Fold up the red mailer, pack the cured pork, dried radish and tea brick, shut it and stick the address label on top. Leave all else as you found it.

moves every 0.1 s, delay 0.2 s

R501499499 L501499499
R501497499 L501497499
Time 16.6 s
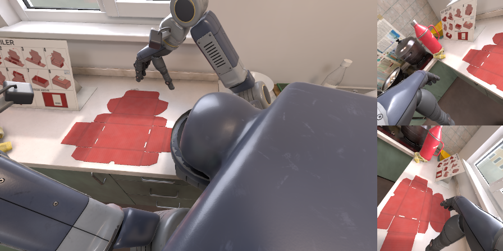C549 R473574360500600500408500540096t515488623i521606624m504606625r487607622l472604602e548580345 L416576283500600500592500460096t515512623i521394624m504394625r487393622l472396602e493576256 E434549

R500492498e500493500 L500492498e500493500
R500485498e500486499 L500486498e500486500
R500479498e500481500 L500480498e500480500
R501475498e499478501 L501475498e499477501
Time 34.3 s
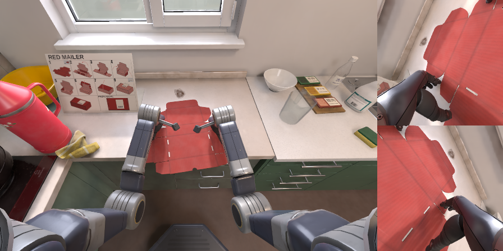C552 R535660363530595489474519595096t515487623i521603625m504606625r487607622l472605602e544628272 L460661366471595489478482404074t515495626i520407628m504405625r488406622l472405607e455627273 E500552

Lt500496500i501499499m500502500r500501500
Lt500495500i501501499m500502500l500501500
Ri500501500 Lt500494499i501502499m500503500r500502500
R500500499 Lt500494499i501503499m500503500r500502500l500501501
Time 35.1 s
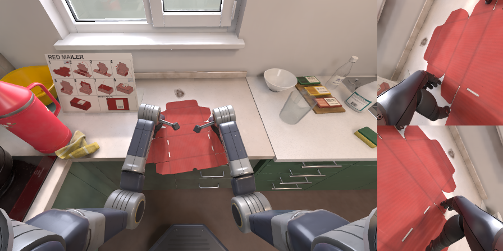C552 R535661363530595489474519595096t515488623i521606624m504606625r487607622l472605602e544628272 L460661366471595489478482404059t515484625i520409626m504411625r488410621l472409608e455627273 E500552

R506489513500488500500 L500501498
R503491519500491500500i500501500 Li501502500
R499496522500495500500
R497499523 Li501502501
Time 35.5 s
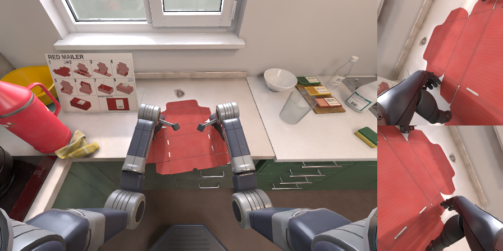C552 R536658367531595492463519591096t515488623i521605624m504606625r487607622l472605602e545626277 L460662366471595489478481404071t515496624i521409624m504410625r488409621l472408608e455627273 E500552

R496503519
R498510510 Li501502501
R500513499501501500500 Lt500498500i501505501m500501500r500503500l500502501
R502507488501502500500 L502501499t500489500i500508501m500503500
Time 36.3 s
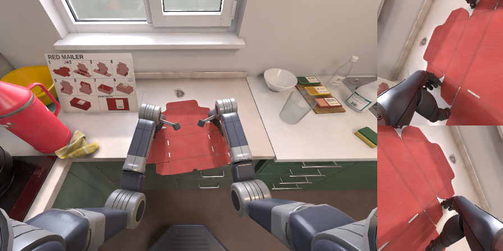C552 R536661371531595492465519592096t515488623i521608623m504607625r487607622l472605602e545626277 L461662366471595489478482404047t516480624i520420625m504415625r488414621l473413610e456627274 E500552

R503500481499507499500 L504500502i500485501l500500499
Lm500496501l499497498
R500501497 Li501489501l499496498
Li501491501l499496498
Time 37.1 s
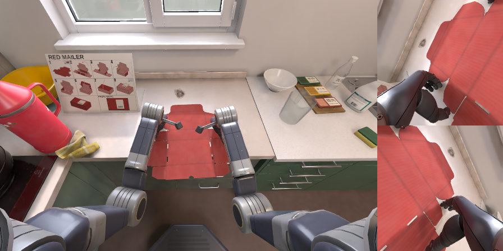C552 R537661363530595489474519595096t515488623i521604625m504607625r487607622l472605602e545628272 L463662367472595489478482404054t515488624i521418625m504418625r488418621l473419611e456627275 E500552

L509488464511495492500t502469493i499518497m500509498
R502501499 L513496455511498492500t500505500i500499500m500503500
Ri501502499 L515499453511499493500
L515500453510498493500t499518503
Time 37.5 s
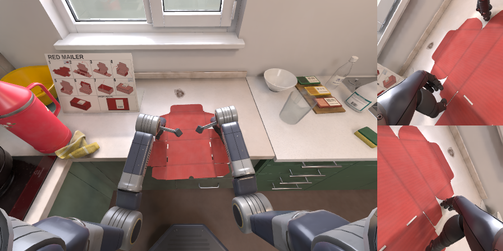C552 R537661363530595489474519595096t515487623i521606624m504607625r487607622l472605602e545628272 L467657353483599502484500401021t516465621i521432624m504425624r488422622l472420609e452633256 E500552

R501500500 L514501454510498493500
R502500500 L515501454510499493500
L515501453511499493500
L514501454511498494500
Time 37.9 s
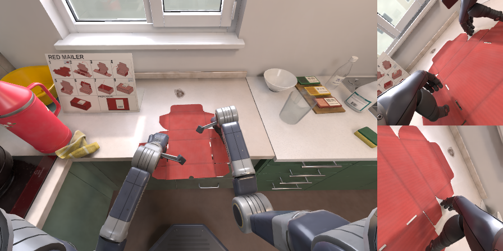C552 R538661363530595489474519595096t515487623i522607624m504607625r487607622l472605602e545628272 L474657334494598518487517402044t515483624i521424626m504424625r488422622l472420609e442633230 E500552

R501500500 L514502455510498494500
R502500501i499499500 L513506460508499494500
Ri499497501 L510514473
Ri499495501 L507518488501500499500
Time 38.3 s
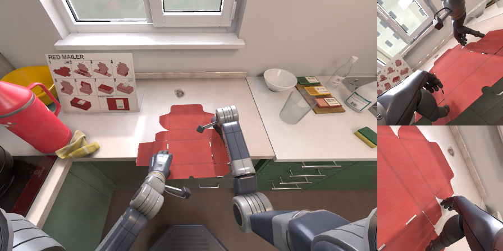C552 R538661364530595489474519595096t515487623i522607623m504607625r487607622l472605602e545628273 L480658315502594533492534406044t515483624i521424626m504424625r488422622l472420609e432624209 E500552

Ri500494502 L502511502500502500500
Ri500494502 L498504509500503500500
Ri500493502 L497500512500503500500
Ri500493502 L497499510500502500500
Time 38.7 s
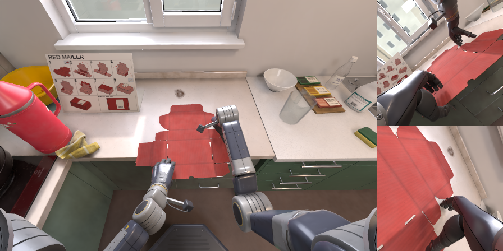C552 R538661364530595489474519595096t515487623i521603625m504607625r487607622l472605602e545628273 L482663314504594534490534407045t515483624i521424626m504424625r488422622l472420609e431623208 E500552

Ri500493502 L499499505
L500499501
Ri500494501 Lt500498500
hold
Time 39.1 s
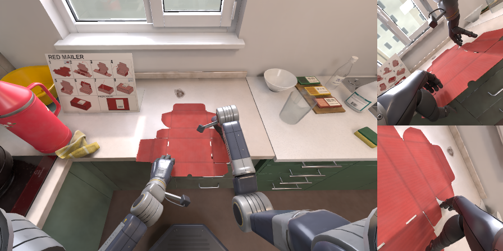C552 R538661364530595489474519595096t515487623i520599626m504607625r487607622l472605602e545628273 L481663317504594534488534407046t515484624i521424626m504424625r488422622l472420609e432624210 E500552

hold
Ri501497501
L501500500t501498500
hold
hold
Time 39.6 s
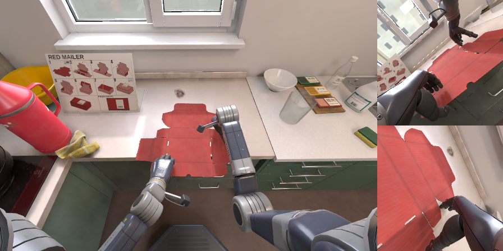C552 R538661364530595489474519595096t515487623i520597626m504607625r487607622l472605602e545628273 L481663317504594534488534407045t515484624i521424626m504424625r488422622l472420609e432624210 E500552

R505490499497503507500i501498500 L501494500497501500500
R509480499495506513500i502499500 L502489500493502501500
R510479502495506515500i501505499 L505489501492502502500
R509484502494506516500i500510498 L508491503493502501500t500501500
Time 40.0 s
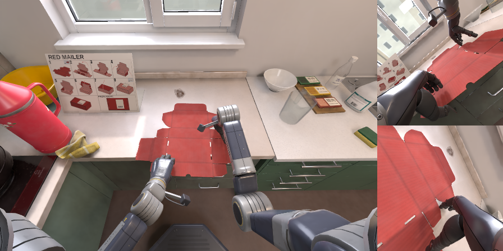C552 R540658364523596486476520595096t515487623i521595627m504607625r488607622l472605602e546627275 L481661318504595531487531406044t515482624i521424626m504424625r488422622l472420609e432625212 E500552

R509489502494505516500i499509498 L513495508494501501500
R508493502494505516500 L517498512494500501500
R508496502494505516500 L519499514494499501500
R509496503495505516500 L519499515495499501500
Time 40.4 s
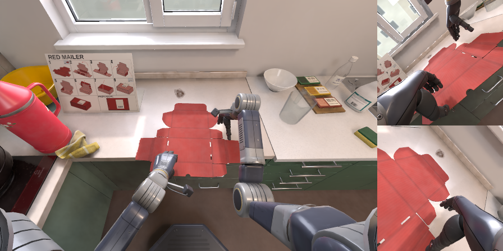C552 R542652364498597476479523595096t515487623i521605625m504607625r488607622l472605602e547624282 L485659320503598521485521403044t515483624i521424626m504424625r488422622l472420609e436630223 E500552

R509496503495505516500 L519499515495499501500
R508495502495505516500 L519499514495499500500
R508495502495504516500 L518499514495499500500
R508496501494504516500 L518500514494499501500
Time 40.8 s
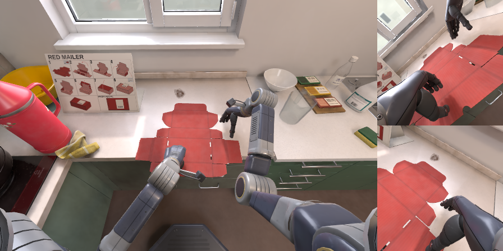C552 R545651365472591469480526594096t515487623i521605624m504607625r488607622l472605602e549621287 L494659327502599512486512402044t515483624i521424626m504424625r488422622l472420609e443634237 E500552

R508497502494505516500 L519499515494499501500
R508497502495505516500 L518499515495499501500
R508497502495505515500 L517500513496499500500
R508496501494505515500 L515502511496499500500
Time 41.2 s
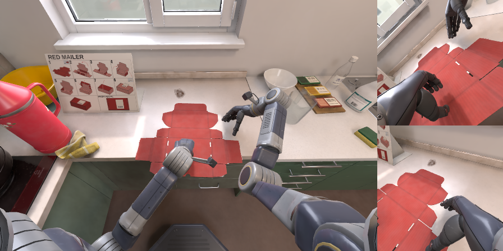C552 R548649366449578464479530593096t515487623i521605624m504607625r488607622l472605602e553617292 L502659333500600503488503401044t515483624i521424626m504424625r488422622l472420609e451634250 E500552

R507496501494505516500 L508506506
R507497501495505516500 L502509501
R507497501495504516500 L499511499
R506497501495504514500 L499511498501500500500
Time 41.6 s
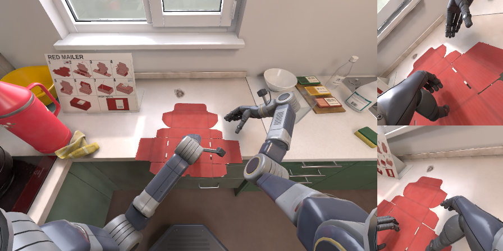C552 R550647367429559462479533592096t515487623i521605624m504607625r488607622l472605602e557613296 L507661337500600498489498401044t515483624i521424626m504424625r488422622l472420609e454633255 E500552

R503498501497503508500 L499506498508500500500
L498505495514500500500
L498505494517500500500i500498500
R499499499500500500500 L498505494518500500500i500497500
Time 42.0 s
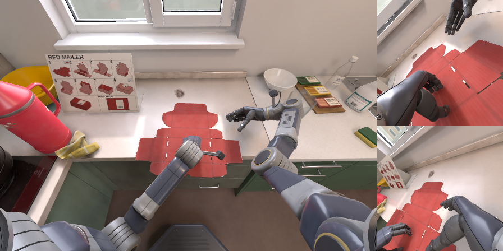C552 R552646368418544463477535591096t515487623i521605624m504607625r488607622l472605602e561611298 L507663337500600507489507401044t515483624i521425625m504424625r488422622l472420609e451634251 E500552

L498506494518499500500
R500500500 L498506495518499500500
L498507495519500500500
R497500500 L498507496517500500500t500500501m499499501
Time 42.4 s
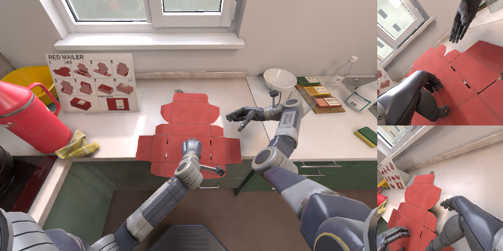C552 R552645368418544463477535591096t515487623i521605624m504607625r488607622l472605602e561610299 L507662336501594533490533406045t515483624i521423625m504424625r488422622l472420609e445634241 E500552

R483502501 L499507498510500500500
R468504503 L498506500i500499501
R462505503 L498506501501500500500i500501500
R462506503e476507494
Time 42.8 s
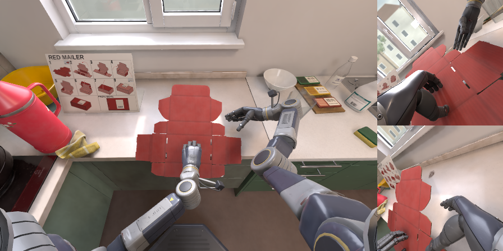C552 R547646369418544463477535591096t515487623i521605624m504607625r488607622l472605602e557612298 L507662336501586551489551415045t514483625i521422625m503423625r488422622l472420609e441634238 E500552

R463506503e477505495
R465505502 L498506502498500500500t501501500m501499501
R479503500500499500500 L497506504492499501500
R495501498500498500500 L497505506486499501500
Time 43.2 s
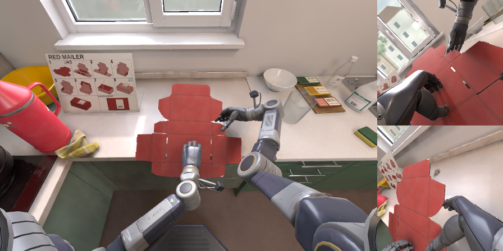C552 R531649371418544463477535591096t515487623i521605624m504607625r488607622l472605602e548614295 L508662335501586552489551415044t514482625i521423625m503423625r488422622l472420609e442634238 E500552

R501500497500497500500 L498505507482500501500
R501500496500496500500i500501500 L499506506481500501500
R501499497501496500500 L499506505481500501500
R502498497501497500500 L498507504481500501500i500498501m500496502
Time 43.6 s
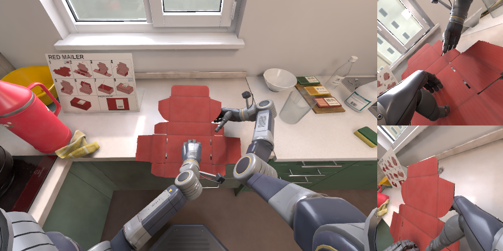C552 R528649370420544460474535590096t515487623i521605624m504607625r488607622l472605602e548614296 L507662337501595532489532406044t516484625i521424625m504425625r488422622l472420609e446634244 E500552

R502498497501497500500 L498507503480500501500
R502499496500497500500i501500500 L499508503480500501500
R501499496500497500500 L499510501480500502500i500497501m500495502
R501499497501497500500 L498512498481500502500
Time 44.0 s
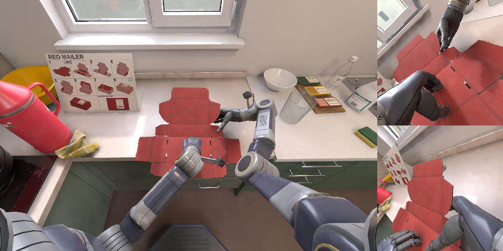C552 R529649368422544456469535589096t515488623i520607624m504607625r488607622l472605602e549613296 L507662338500600506489506401044t515484625i521425625m504425625r488422622l472420609e453633254 E500552

Ri502499501 L498512496486501502500i500496501m500494501
Ri502498501
Li501496501m501494501
Ri501497501 Lm501494501
